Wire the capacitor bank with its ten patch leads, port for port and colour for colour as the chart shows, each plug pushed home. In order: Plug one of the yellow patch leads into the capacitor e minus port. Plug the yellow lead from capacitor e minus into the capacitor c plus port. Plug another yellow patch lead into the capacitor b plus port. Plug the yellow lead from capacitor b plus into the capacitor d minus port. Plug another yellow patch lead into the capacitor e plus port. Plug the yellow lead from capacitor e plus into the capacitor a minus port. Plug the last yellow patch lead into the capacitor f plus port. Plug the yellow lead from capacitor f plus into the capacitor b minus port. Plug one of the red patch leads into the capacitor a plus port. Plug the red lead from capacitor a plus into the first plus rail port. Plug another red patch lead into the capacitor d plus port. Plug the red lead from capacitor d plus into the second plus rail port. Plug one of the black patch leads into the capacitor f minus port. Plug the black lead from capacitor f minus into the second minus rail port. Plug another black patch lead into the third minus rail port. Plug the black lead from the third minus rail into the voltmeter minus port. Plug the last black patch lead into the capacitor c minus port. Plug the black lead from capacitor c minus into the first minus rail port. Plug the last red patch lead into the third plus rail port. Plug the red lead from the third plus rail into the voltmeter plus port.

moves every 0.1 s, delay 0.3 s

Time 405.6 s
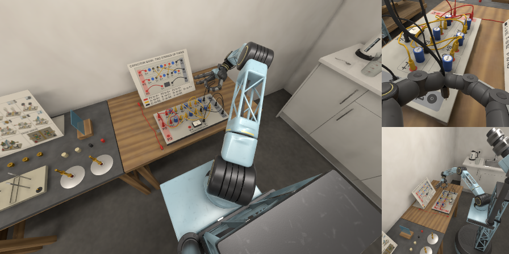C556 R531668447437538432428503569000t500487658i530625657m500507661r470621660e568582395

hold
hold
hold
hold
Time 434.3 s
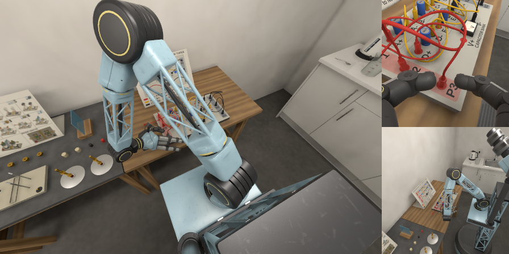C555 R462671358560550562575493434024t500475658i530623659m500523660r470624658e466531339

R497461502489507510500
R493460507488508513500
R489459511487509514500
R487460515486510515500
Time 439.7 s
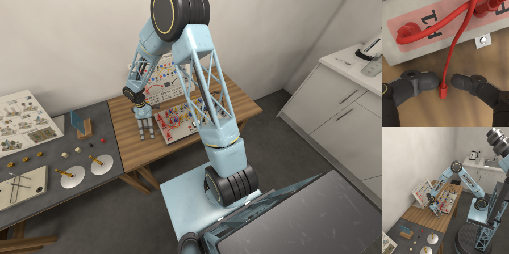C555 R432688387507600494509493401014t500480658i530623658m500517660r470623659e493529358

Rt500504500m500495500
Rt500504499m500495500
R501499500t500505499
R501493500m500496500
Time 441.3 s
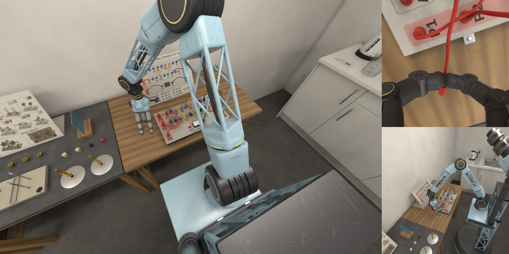C555 R433673387507600494509493401000t500488659i530613667m500507661r470611669e500521352

Rt500509494i500494503
Ri500500499r500501499
Ri500514491r500510493
Rr500512491
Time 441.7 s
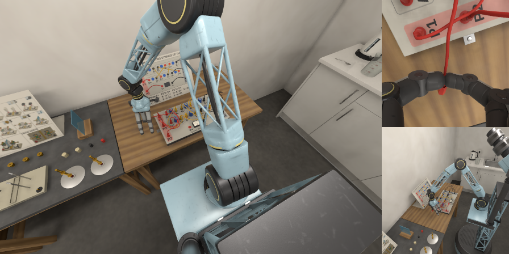C555 R433673387507600494509493401000t500488659i530603673m500507662r470606671e499521352

Ri500514490r500512491
Ri500513489r500510492
Ri500511491r500509492
Ri500507495
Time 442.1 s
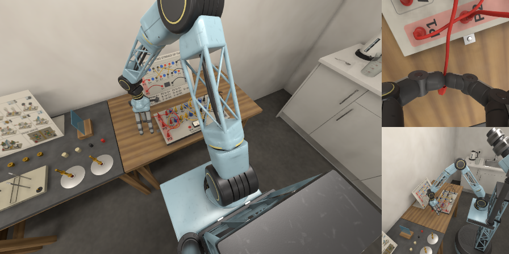C555 R433673387507600494509493401000t500488659i530613666m500507662r470616664e499521352

Ri500503497r500503497
Ri500501499r500505495
Rr500505495
hold
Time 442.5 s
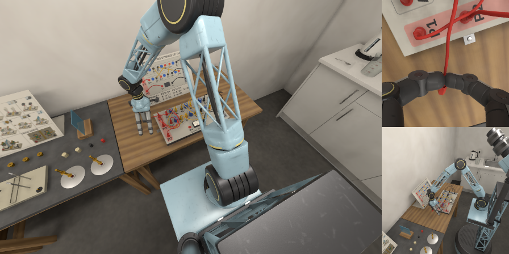C555 R433673387507600494509493401000t500488659i530626656m500507662r470623658e499521352

hold
R502493500
R503483499500499501500
R505470497501498501500e512483480
R507460495501498501500e515479473
R510448492501497500500
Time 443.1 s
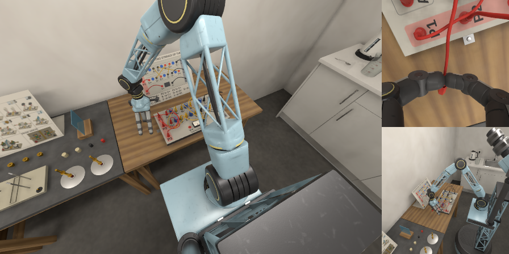C556 R434671387507600494509493401000t500488659i530626655m500507662r470625657e500521351

R516440490500496500500
R524437487500494499500
R530440483500493498500
R536448480500493497500
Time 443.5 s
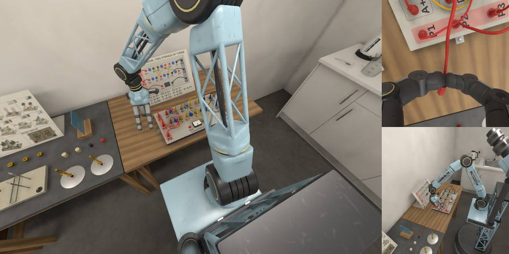C556 R437653384506600496514495401000t500488659i530626655m500507662r470625657e507512340

R541456478500492496500
R549469477500491494500
R555482475501491493500
R560496475502491493500
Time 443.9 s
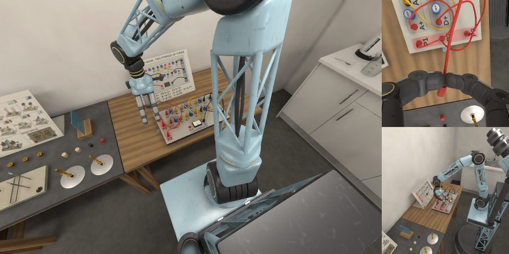C555 R450629377508600498523496403000t500488659i530626655m500507662r470625657e518500318

R563507475502490492500
R563518478503490489500
R559527482505490486500
R548534489507490483500
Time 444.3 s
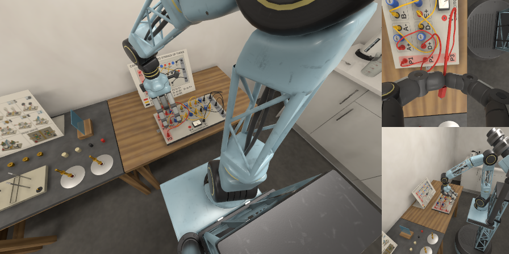C555 R473623367516599502536496407000t500488659i530626655m500507661r470625657e525495292

R535537496509491482500
R524538501510492482500
R513533504510494483500
R506528506509495485500
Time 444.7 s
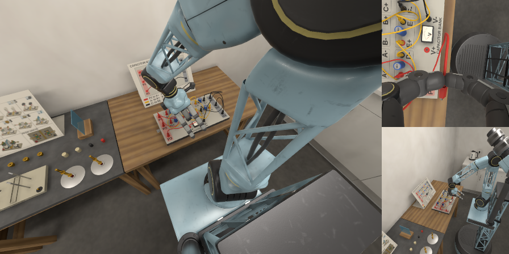C555 R496635361534593513548495413000t500488659i530626655m500507661r470625657e526494281

R502526507509495487500e476513559
R502525507509495487500e468516555
R499524507509496487500e461521553
R493522510508498487500e455525550
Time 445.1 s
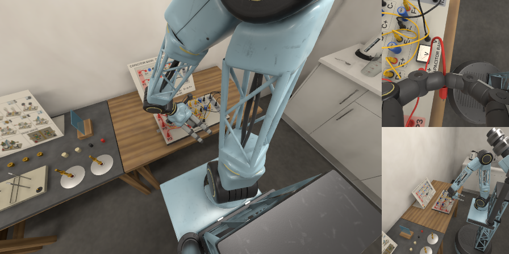C556 R502649363553579530555494417000t500487659i530626655m500507661r470625657e520497307

R490519511508498487500e449528543
R489519511508498487500e445530536
R488521513508498488500e443534530
R488522514507499490500e447534523
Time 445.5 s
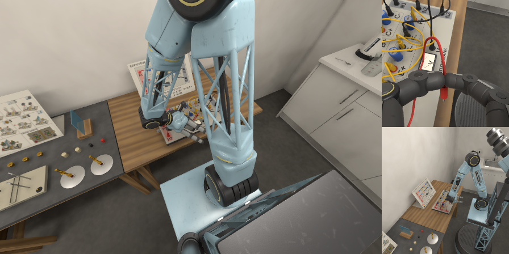C556 R501657367565564540557493418000t500487659i530626655m500507661r470625657e502507327

R491519511504499494500
R495514507
R499507503
hold
